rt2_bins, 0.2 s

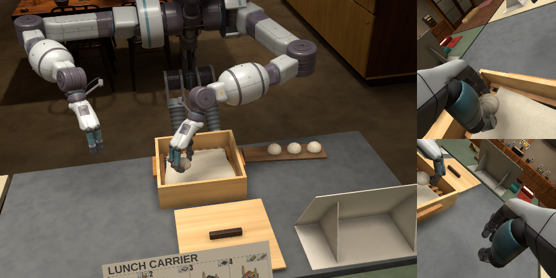R 642 -468 204, 0 0 -100, 98 20 0, 24, tips 21 35 153, 30 80 155, 6 80 154. L 724 -162 127, -2 0 -100, -72 70 1, 45, tips 21 -23 153, 30 -89 154, 6 -87 154. Base. Camera 2046 -291 1125, -82 14 -56, 20 98 -4

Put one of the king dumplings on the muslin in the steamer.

0 128 128 128 128 128 128 203 128 128 128 128 128 128 128 128 128 128 128 124 128 128 128 191 128 128 128 128 128 128 128 128 128 128 128 128
